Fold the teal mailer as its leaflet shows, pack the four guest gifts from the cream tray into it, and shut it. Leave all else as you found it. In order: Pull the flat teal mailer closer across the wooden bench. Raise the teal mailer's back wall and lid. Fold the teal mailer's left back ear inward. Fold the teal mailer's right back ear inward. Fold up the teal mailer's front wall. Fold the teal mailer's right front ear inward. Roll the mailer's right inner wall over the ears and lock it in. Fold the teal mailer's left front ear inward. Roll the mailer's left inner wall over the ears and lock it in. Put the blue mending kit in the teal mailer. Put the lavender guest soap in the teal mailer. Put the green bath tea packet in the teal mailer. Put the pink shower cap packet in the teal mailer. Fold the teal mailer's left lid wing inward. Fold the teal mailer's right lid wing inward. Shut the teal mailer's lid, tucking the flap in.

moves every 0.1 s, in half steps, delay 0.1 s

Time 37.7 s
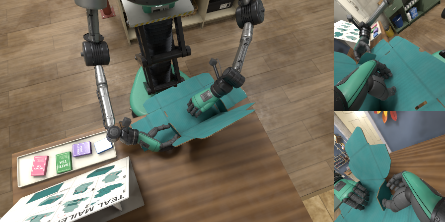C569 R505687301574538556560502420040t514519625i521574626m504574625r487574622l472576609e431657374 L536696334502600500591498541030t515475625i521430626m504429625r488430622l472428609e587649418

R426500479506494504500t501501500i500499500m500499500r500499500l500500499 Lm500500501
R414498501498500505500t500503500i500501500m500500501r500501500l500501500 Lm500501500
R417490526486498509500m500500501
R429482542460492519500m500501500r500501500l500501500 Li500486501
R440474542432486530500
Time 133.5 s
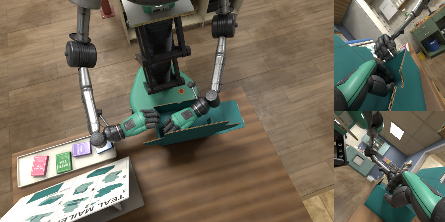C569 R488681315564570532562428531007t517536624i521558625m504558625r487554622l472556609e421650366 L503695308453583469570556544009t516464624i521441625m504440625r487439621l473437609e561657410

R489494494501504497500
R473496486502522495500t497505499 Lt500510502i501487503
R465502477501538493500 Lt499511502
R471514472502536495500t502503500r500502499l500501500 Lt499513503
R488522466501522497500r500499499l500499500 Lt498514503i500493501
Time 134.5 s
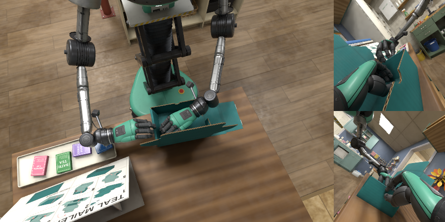C569 R483683306574565517563424516011t515537624i520555625m504569628r487558622l473560609e419651368 L502695308453583469570556544011t515463623i521434626m504440625r487439621l473437609e561657410

Rm500480494 Lt499518503i501500500
Ri501504501m500479494 Lt500518503i500501500
Ri501505502m500477493r500502501 Lt500518503i500501500
R512524497i500506502m500475492r500503501 L504516500502500499500t500518503i500502500
Ri500507502m501474491 Lt501519503i500503500
R512526497503502507500i500508502m501472490r500504501
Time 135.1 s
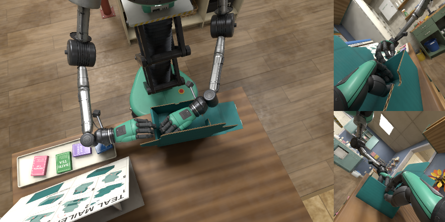C569 R484682306574565517562424517010t515536625i521554624m503567628r488556621l473560609e420651368 L501695308453582469570557544011t514465624i521437626m504440625r487439621l473437609e561657410

Ri501509502m502471489 Li500502499
R512526497i501510503m501470488r500504501
R508522494m504469487r500504501 Lt502520502
R504512494i501512504m506468486r500505502
R499504494i501513504m506469485
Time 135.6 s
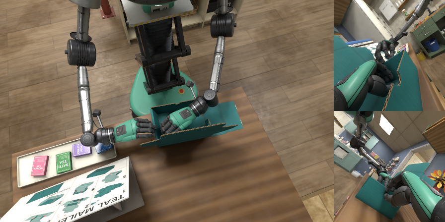C569 R484682306574565516562424517008t515536625i521553624m500565628r488557621l473560609e420651368 L502695308453582469570557544011t514466624i521440625m504440625r487439621l473437609e561658410

R499504494505502506500i501514504m505469484r499505502 Lt502520503
Ri501516504m503471483r499501501 Lt500516503i500499500
Ri501517504m502472483r500498499 Lt500501500i500502499m500501499
R501502497500500500500i501518504m502472482r500497499 L499502498500500500500t500493498i499504499m500503499
Ri501519505m502471481 L498500496t500489497i499506499m500504499
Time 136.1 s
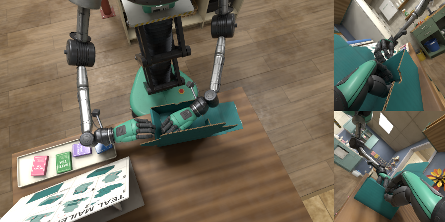C569 R484681305573566517564425516006t515536625i521552623m504561628r487560622l473560609e419651368 L502695308453582469570557544008t516464623i521441624m504440625r487439621l473437609e561658410

R499502498i501521505m501472481
Ri501523506m501473481 Lt500493498i500503499
Ri501525506m501473480 Lt500495498
Ri501527506 Lt499510503i501494501m500496501
R498504501i501529506m501474481 L501504502
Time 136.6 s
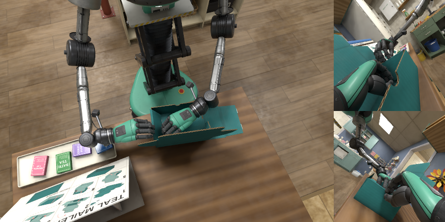C569 R484681305574565517563424516004t515536625i520550623m504559627r487559622l473560609e419651369 L502695307452582469570557544000t516456621i520446623m504444624r487439621l473437609e561658410

R495500503503502505500i502530506 L502510504502500499500i500494502
R490496502i502532506 L503512505504500498500i500496502
R484496499502502504500i502533506m501474481 Lt500505501i500496501
R483496497i502534505 Lt499508502i500498501
R489496496i502535505 Lt499510503
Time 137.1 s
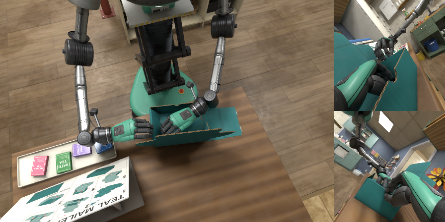C569 R481680305572567517566426515005t515536625i521551624m504560627r487559622l473560609e417651370 L502696308453583470570556544006t516460622i521439625m504440625r487439621l473437609e561658411

Ri502537504 Lt499511503
R499498498 Lt499512503
Ri502538505 Lt499513503
Ri502537505m501473481 Lt498514503i501500500
Rt500499500i502539504m501474481r500501500l500501500 Lt498515503
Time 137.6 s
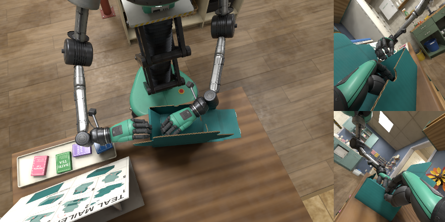C569 R481680305572567517566426515006t515536625i520552624m504561628r487559622l473560609e417651369 L502696308453583470570556544007t516461623i521439626m504440625r487439621l473437609e561658411

R499498498501504502500t500493500i502544502m501480484r500506500l500507500 L501510502t498516503
R499496498501508502500i502542502m501481485 L504512503t498516504
R496496500499510503500i501527501m501484486l500505500 L504514503t499517504
R492500502499512503500t500503500i499491500m502492495r500505500l500505500 L503516501t498518504
R492500502500512504500t502519495i499500500m502501502r500510500l500509500 L500518500t498519503
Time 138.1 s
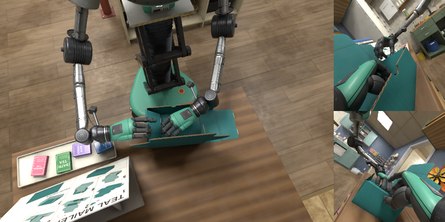C569 R481679305572568513567427512027t515529625i522591627m502551619r487564622l473567609e416651371 L502696308452582470570557544007t516461624i522440626m504440625r487439621l473437609e561658411

R492502502502510504500t502525492i499499500m501506506 L501520502t498521503i499499500
R489500501500506504500t501515495i499506500m499510507 L501520502t497522503
R487500500500502504500t500500499i500504499m499509504r500501500l500501500 Lt497523503
R480504500500500504500t499489503i500505499m500509502 Lt497524503i500498500
R475508499501500506500t499490503i500503499m500506501 Lt497525503
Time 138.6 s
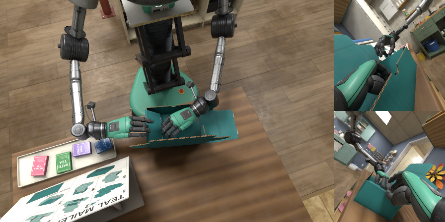C569 R478679306570571509570429508013t516546620i521591627m504557624r487574622l473575609e412652375 L502696308452583470570557544006t516462623i521441625m504440625r487439621l473437609e561658411

R475518499499500507500t499486503i500502499m500506501r500496500l500497500 Lt497526503
R481528498499500507500t499490502i500495499r500495500l500495500 Lt497527504
R492536497501500506500i500491500r500495500 Li501497501
R499540498t500497501i500489500r500495500l500495500 Lt497528503i501496501
R504540498i500489500r500496500l500496500 Lt497529503
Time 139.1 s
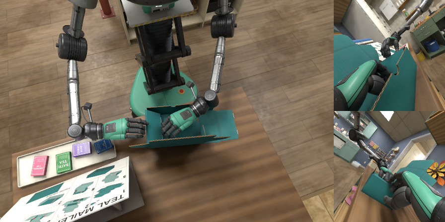C569 R473685305566574509574433508031t515530624i521588626m504564625r487568622l473571609e410651375 L502696308452582470570557544007t516463623i521441625m504440625r487439621l473437609e561658411

R504542500 Li500496501
R507538501i500486500 Lt497530503
R507532501t501506499i500491502m500499500r500507500l500507500 Lt497531503
R507528501t501506498 Li501494502
Lt497531503i501493502
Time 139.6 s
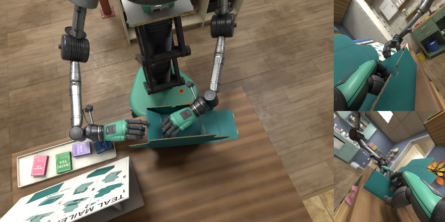C569 R473688305569572509572431508036t515532624i521601623m504564625r487568622l473571609e413652374 L502696308452582469570557544007t515463623i521443624m504440625r487439621l473437609e561658411

Lt497532503i501492503
hold
Li501491503
Lt497533503i501490502
hold
Lt497534503i501489502
hold
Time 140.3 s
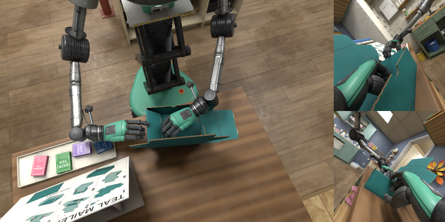C569 R472688305569572509571430508033t516535622i521602623m504564625r487572622l473574609e413652374 L502695308452583470570556544007t516463623i521443625m504440625r487439621l473437609e561658411

Lt497535502i501488502
hold
Lt497536502i501487503
hold
Rt500501500i499483502
Rt500503500m500500499
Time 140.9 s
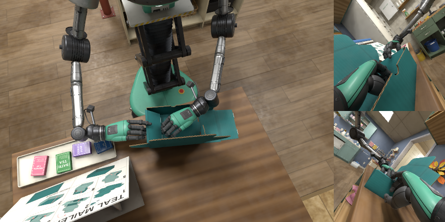C569 R474689305568573508573432508032t516535622i522603623m504562625r487570621l473574609e413652374 L502695308452582470570557544009t516464623i521439626m504440625r487439621l473437609e561658411

Rt500504499i499482502
Rt500504499 Lt497536502
R502514499500498504500t500504499i499481503m500500501
Rt500504499m500500501
Rt500504498i499480502m500499500 L500522500t496536502
